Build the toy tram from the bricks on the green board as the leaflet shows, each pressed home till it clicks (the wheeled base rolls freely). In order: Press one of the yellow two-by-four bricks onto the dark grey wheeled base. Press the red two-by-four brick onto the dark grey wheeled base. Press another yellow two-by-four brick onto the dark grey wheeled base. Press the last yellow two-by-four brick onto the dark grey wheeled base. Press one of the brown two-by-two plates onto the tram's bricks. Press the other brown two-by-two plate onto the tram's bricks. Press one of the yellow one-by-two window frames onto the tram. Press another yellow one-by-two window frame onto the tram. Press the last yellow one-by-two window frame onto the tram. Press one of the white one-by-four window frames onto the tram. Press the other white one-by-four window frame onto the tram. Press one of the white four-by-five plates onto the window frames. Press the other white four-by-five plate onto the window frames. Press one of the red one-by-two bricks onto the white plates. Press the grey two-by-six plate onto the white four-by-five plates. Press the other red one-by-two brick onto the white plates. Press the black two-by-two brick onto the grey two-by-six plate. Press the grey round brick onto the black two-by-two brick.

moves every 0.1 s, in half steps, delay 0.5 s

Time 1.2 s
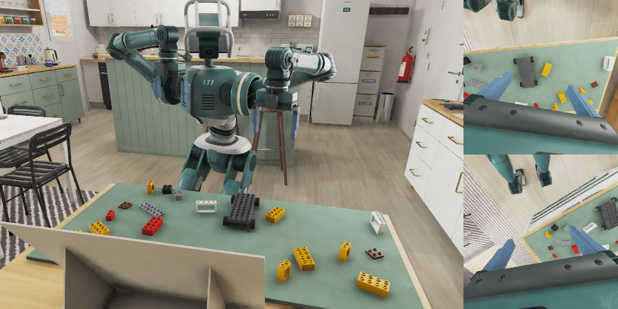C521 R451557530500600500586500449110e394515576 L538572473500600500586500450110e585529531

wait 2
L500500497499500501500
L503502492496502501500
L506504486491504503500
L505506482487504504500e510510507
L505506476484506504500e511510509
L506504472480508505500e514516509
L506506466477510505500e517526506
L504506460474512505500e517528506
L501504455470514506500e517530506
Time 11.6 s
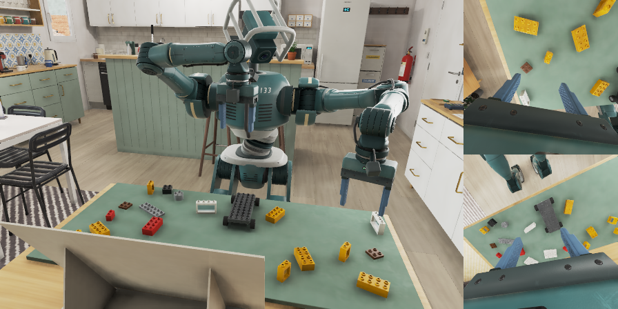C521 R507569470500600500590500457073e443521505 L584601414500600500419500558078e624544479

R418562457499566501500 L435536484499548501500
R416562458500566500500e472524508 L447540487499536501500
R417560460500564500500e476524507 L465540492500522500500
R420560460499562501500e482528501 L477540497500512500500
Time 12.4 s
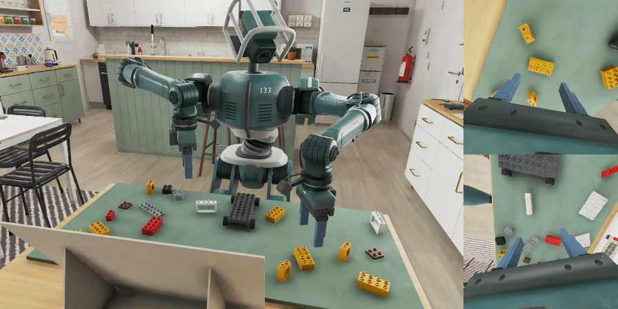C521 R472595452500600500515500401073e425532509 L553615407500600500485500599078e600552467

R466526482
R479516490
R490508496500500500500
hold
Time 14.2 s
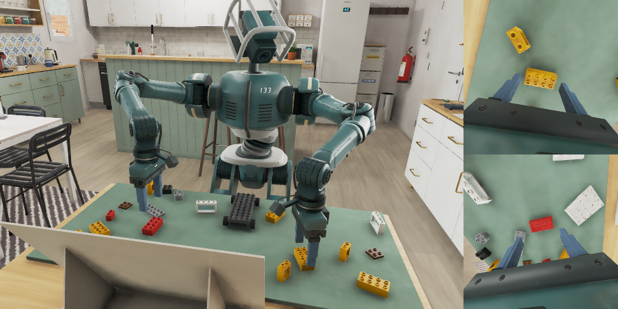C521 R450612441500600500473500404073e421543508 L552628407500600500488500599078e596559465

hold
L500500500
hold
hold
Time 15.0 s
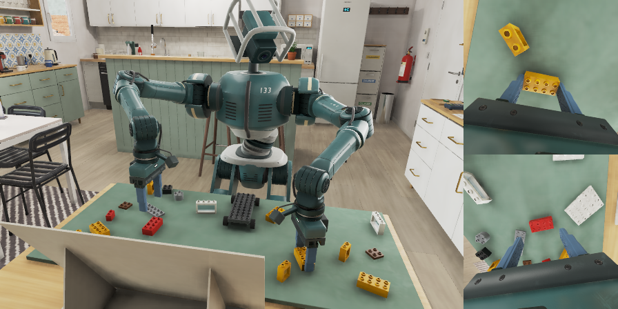C521 R450612441500600500473500404073e421543508 L552633407500600500488500599063e596561465

L499484501
L494470511499496501500
L488464522500492500500
L478462541500484500500
L468468556500472500500
L462474570500458500500
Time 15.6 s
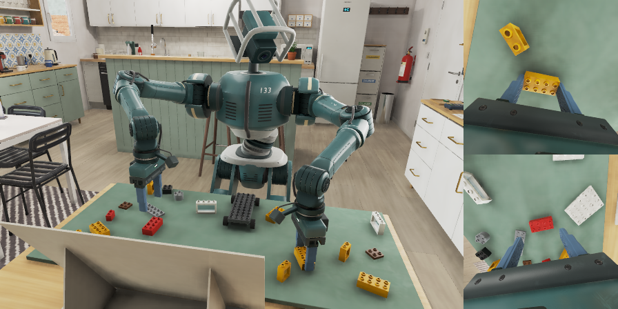C521 R450612441500600500473500404073e421543508 L552632407500600500488500599062e596560465

L456478578500448500500
L453480584500442500500
L451482588500438500500
L448482591500438500500
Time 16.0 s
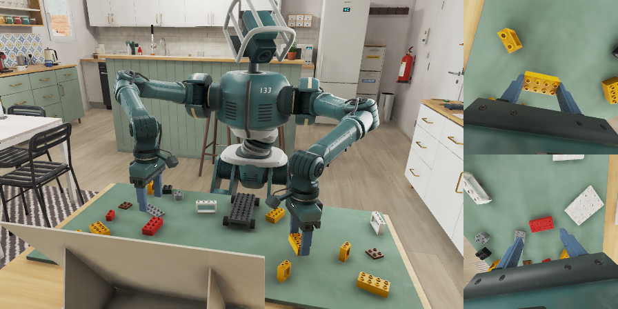C521 R450612441500600500473500404073e421543508 L548624413500600500479500598062e599555466

L447482589500438500500e480466502
L450482587500438500500
L450482587500438500500
L454486580500444500500
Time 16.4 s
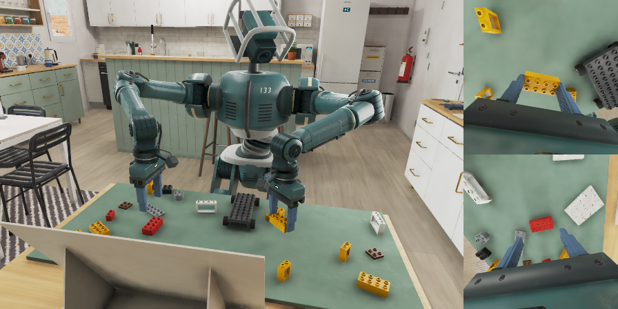C521 R450612441500600500473500404073e421543508 L539620430500600499444500583062e602549467

L457492574500452500500
L465502564501466501500
L471510553499478501500
L481522535
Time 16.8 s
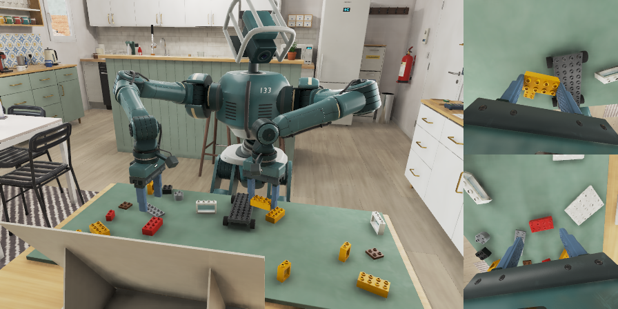C521 R449612441500600500473500404073e421543508 L528616449500600499413501550062e598543468

L488530520500496500500
R499500499 L494528508
L499522501
hold
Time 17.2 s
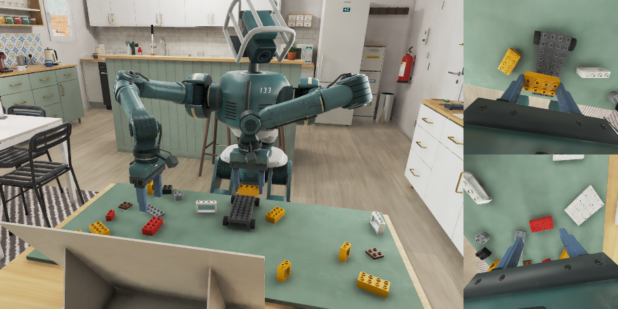C521 R449612441500600500473500404073e421543508 L519615464500600500402500521062e591539468

hold
L500500500
hold
hold
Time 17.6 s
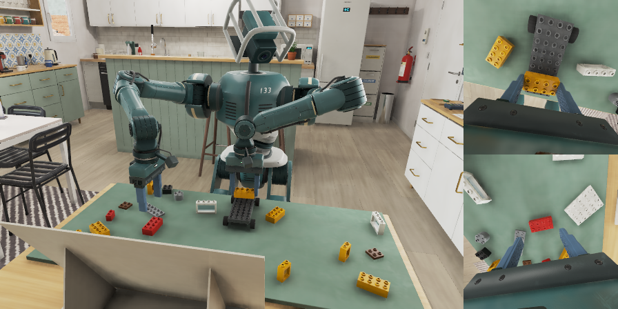C521 R449612441500600500473500404073e421543508 L516620468500600500402500517062e587540467

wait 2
L500502500501500501500
L499504501
L497506503503500503500
L497506503503502503500
L499506501
L499506499500502500500
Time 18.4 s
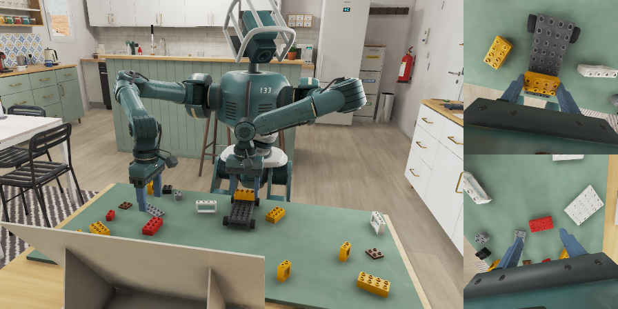C521 R449612441500600500473500404073e421543508 L517621468500600500402500518062e587541467

L499506499
L500506500
L503506500500496500500
hold
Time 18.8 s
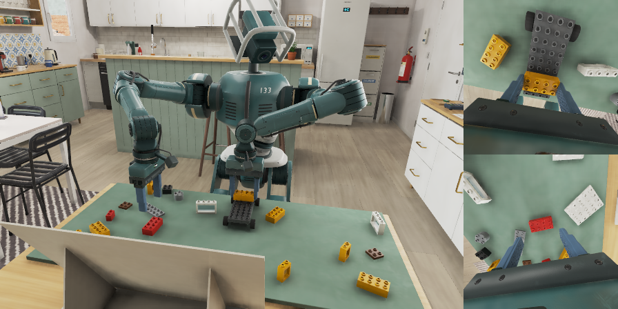C521 R449612441500600500473500404073e421543508 L516623469498600501402498518062e588542466

L503506500500500500500
L500508500500504500500
hold
L501510501500500500500
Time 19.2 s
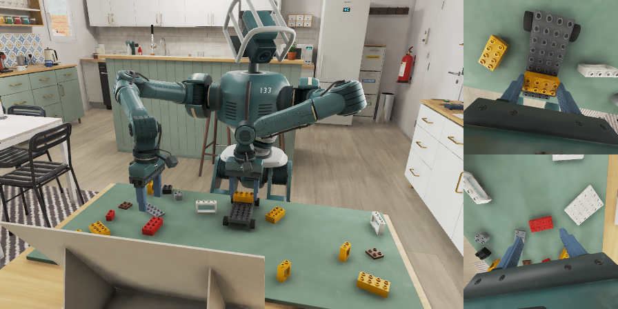C521 R449612441500600500473500404073e421543508 L516623469498600501402498519062e587543466

L503516500500498500500
L503524500
L503532500
L501538501
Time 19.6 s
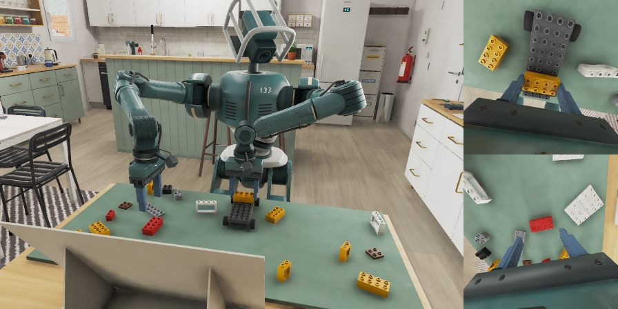C521 R449612441500600500473500404073e421543508 L516623468499600501402498519062e587543466

L503540503
L503538503
L503530503
L503522503e499504499
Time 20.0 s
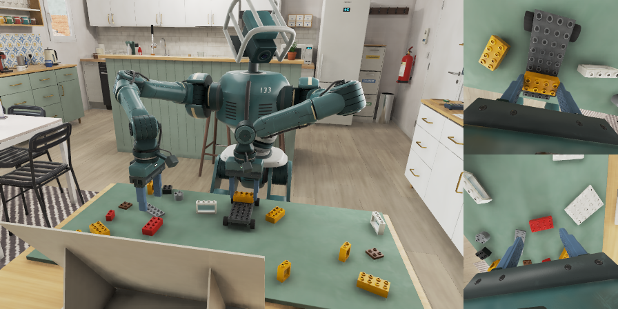C521 R449612441500600500473500404073e421543508 L516623468499600500402499519062e587543466

L503516503
L503512503
hold
L501510501
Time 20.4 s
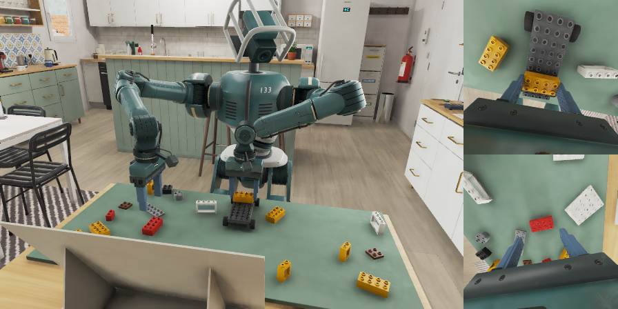C521 R449612441500600500473500404073e421543508 L516624468499600500402499518062e587543466

hold
hold
L503508500
L503504500
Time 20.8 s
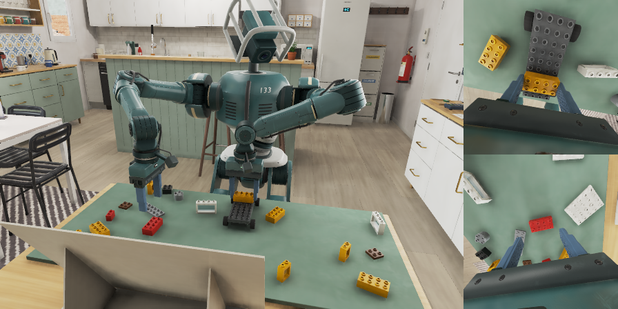C521 R449612441500600500473500404073e421543508 L516624468498600501402498518062e587542466

L503498500
L503492500
L500490500
L500492500
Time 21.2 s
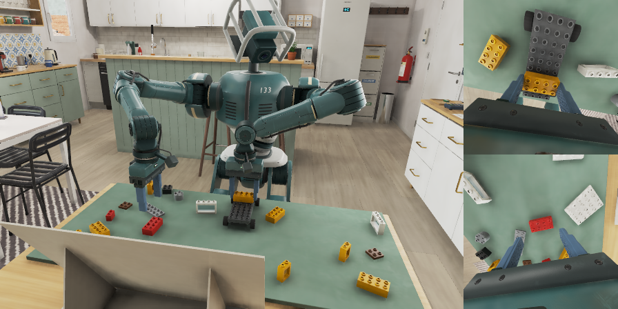C521 R449612441500600500473500404073e421543508 L516624469498600501402498518062e587542466

hold
hold
hold
hold
